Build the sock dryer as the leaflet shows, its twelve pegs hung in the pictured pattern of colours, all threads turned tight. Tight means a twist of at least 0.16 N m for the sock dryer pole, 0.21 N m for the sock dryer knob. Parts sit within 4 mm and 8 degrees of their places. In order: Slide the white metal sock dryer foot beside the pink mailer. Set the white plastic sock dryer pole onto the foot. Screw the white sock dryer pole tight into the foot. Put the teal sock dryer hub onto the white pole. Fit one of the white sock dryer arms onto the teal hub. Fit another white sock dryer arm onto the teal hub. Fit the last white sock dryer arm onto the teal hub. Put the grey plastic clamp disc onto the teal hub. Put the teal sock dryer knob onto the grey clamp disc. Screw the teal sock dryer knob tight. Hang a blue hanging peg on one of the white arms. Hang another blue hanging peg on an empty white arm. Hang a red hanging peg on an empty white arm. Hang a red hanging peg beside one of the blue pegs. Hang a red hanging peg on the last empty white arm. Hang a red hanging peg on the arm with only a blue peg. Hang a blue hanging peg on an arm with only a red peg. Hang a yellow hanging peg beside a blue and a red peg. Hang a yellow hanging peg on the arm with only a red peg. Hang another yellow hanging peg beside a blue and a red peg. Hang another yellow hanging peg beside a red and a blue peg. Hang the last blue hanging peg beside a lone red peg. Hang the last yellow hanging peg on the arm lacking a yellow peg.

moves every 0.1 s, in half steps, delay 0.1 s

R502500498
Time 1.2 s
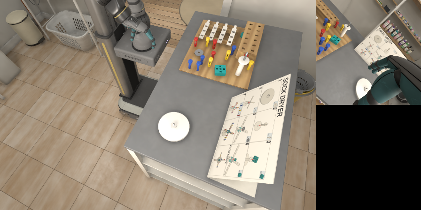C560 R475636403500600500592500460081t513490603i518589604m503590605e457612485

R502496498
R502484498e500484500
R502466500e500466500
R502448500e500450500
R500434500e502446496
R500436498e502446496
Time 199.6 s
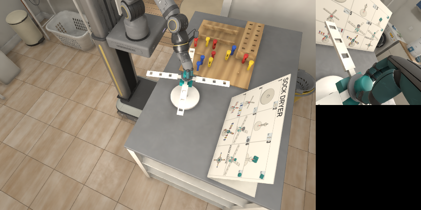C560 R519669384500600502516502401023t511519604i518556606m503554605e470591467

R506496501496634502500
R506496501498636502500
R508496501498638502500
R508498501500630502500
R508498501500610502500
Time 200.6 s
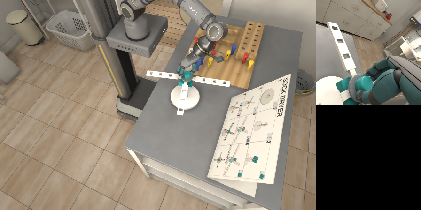C560 R520669385500600500404500473026t512519604i517558606m503557606e494609453

R504498500500410500500t500496500i500501500m500501500
R502498498500384500500t500493500i500508500m501509500
R502498500500368500500i500510499m501511499
R502500502500364500500t501497500i500507499m501509499
R500500502500364500500i500502500m500503500
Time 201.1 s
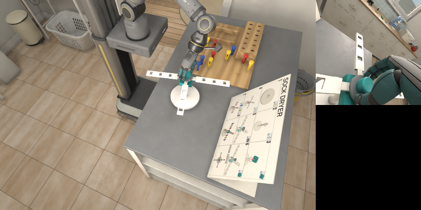C560 R520669384500600500436500423040t512512604i517566606m503565605e485598462

R500500502500366500500
R500498502500374500500m500499500
R500498500500382500500m500499500e436486496
R500498498498394500500
R499498494498400500500
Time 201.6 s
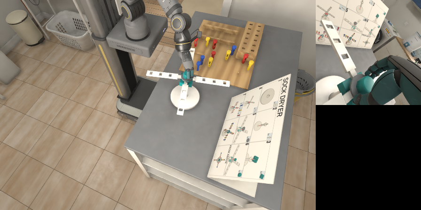C560 R520670385499600502524502403043t513512604i517568605m503568605e470591467

R498498496498402498500
R500498496500394498500
R502496496502380496500t500502500i500498500m500498500e441532420
R504496496502370496500t500505500i500495500m500495500
R502494496502366496500i500495500
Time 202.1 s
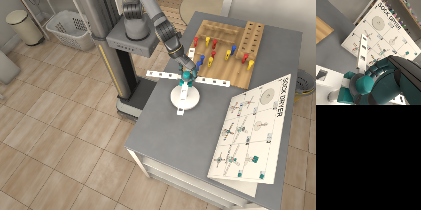C560 R520670385498600500583502445043t513512604i517567606m503567605e460592459

R500496496502382496500t500504500i500494500m500495500
R498498498502406496500t500504500i500494500m500495500
R498500498502440498500t500499500i500494500m500495500
R500500500i500494500m500495500
Rm500495500
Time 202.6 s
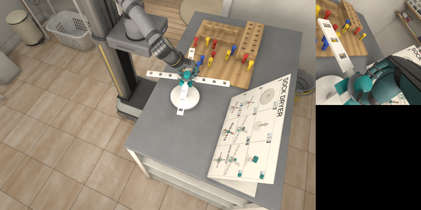C560 R520669384500600500598500518029t513517604i517559606m503559605e454604441

Ri500499499m500495500
Rm500495500
Rm500495500
Rt500504500i500496500m500499500
Rt501509499i500493499m500498498
R498500500500504500500t501515497i500489497m500496497
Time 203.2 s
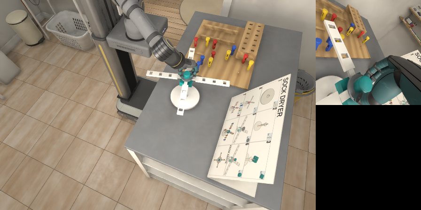C560 R520669385500600500597500523027t513515604i517557605m503553606e455605440

R500500500500524500500t502524493i499483494m501492496
R500498500500550500500t503529490i499479492m501490496
R500498500500586500500
R500498500500612500500t504530489i499478492m500489496
R500498500498628500500t505530489i499479492
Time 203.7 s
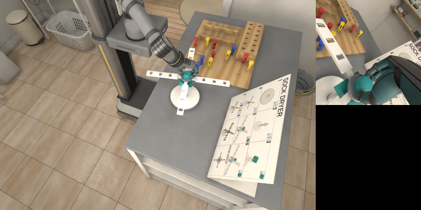C560 R520669385499600500600501500022t511519604i518555605m504552605e454600445

R500500502498632500500
R500498502498622500500
R502498502498610498500
R502498502498600498500
R504498502500600498500
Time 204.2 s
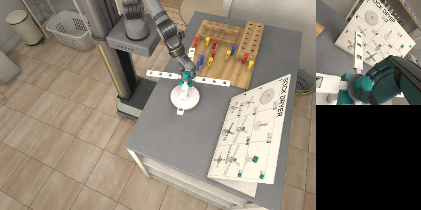C560 R520670384499600501564501423022t512519604i516555605m503552605e463591463

R504498502500600500500
R504496500498594500500
R504496502496576502500
R506496501496554502500
R506496501498530502500
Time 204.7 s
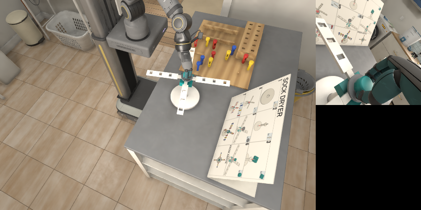C560 R519669384501600501503501400022t511519604i516555605m502552605e471591467

hold
hold
hold
R506498501500538500500
R506498503500570500500
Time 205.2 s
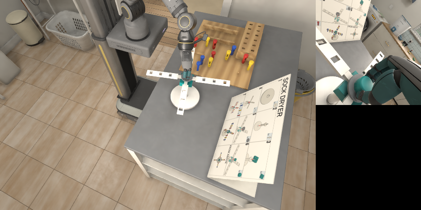C560 R519669384500600500490500401022t511519604i516555605m502552605e473592466

R506498503500570500500
hold
hold
hold
R506496501500502502500
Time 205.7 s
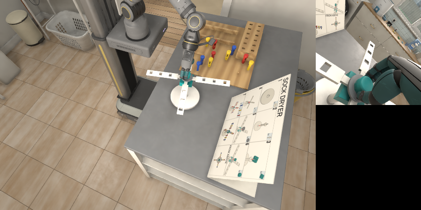C560 R519670384501600500457500410022t510520604i516555605m502553605e479594464

hold
hold
hold
R506498501500538500500e520516480
R506498501500570500500t508530489i501478491m501490496
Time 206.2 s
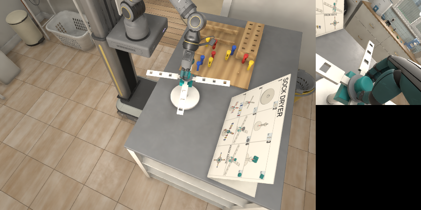C560 R519670384500600500456500410022t510520604i516555605m502553605e479595464

R506498501500570500500
R508496501500544500500
hold
Rt511530489m501488495
hold
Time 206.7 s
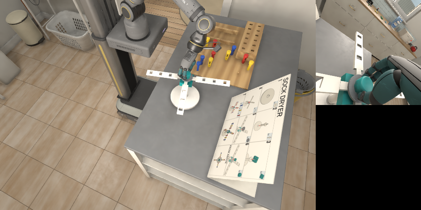C560 R519670385500600500429500430021t508520604i520554605m503554606e485599459

hold
R506498499500538498500t513530489
R506498501500570498500
R508498501500570500500
R508498499502544500500
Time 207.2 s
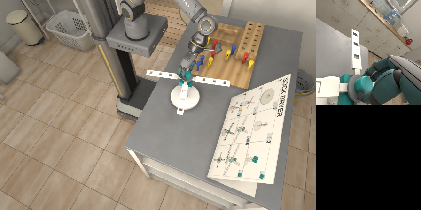C560 R519669385500600500418500442021t509520604i520554605m503554606e487602457

Rt514530488
hold
R504498496500502500500
hold
Rt515531488
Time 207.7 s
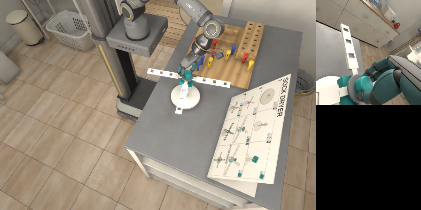C560 R520670385500600500409500459021t509520604i520554605m503554606e491605454

R504498496500502500500
R504498496500504500500t512522493i497484494m501491497
R505498494500502500500t503507499i499495499m500498499
R505498494500496500500t499500500i500501500m500501500
R504498496500478500500t500499500i501501500m500501500
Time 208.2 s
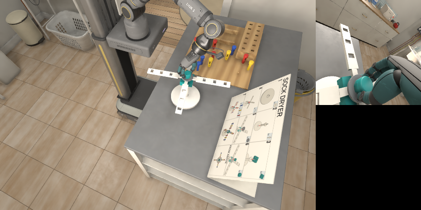C560 R520669385500600500409500459023t508519604i519555606m503554606e491606454

R502498496500454500500t501499500i501502500m500502500
R502498498500424500500t502498500i501502500m500502500
R500498500500400500500t503495500i500506500m500507499
R500498500500386500500t504491500i499510500m500513499
R500500502500380500500t504505500i497494499m501495499
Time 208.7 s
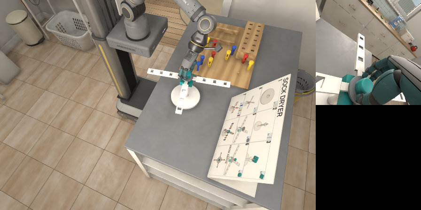C560 R520669384500600500435500424033t509514604i520560606m503560606e485599459

R500500502500378500500i498493500m501495500
R500500502500382500500t502507501i499493500m500494500
R500498500498400500500t501500500i500494500m500495500
R500498498498424500500t500499500i500499500m500494500
R500498498498454500500
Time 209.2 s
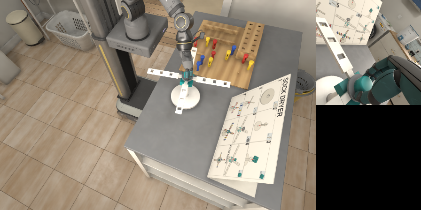C560 R520669385500600500510500401027t513516605i518556606m503556606e471591467

R502498498
Rt500515497i499487496m500496498
Rt501524494i499481494m500494497
Rt502527492i499480493m500493496
Rt502530490i499479492m501492496
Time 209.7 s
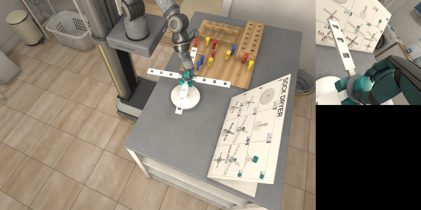C560 R520669384500600499524500403024t513517604i518555606m503553605e469590467

R502498500502510500500t503532488i498476490m501491496
R502498500502524498500
R504500500502548500500
R502500500500570500500
R502498500500574500500
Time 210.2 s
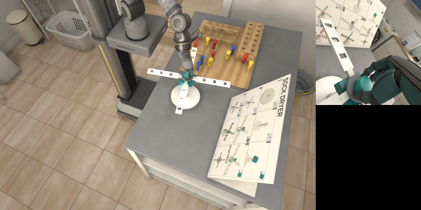C560 R520669385500600501508501400022t511519604i523553606m504553605e470591467

R502498500498562500500t508531488
R502498500498540500500
Rt513530488
Rt515530488m500490495
hold
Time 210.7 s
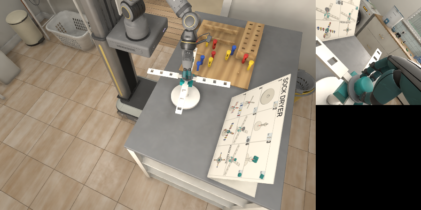C560 R520670385500600500475500403019t505520603i523552605m504553605e476593466

Rt517530488i494478489m500489495
hold
R500498498502508500500t519531487i495477489
R500498500502534500500i498477490
R502498500502554500500e528518477
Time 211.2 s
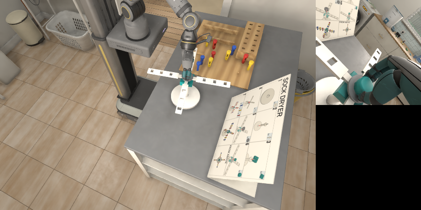C560 R520670385500600500474500404021t507519604i517553606m503552605e476593466

R504498500500550500500t517532487i498477490m500491497
Rt518532487i495476489
hold
hold
Rt519532486i497476489m501492496
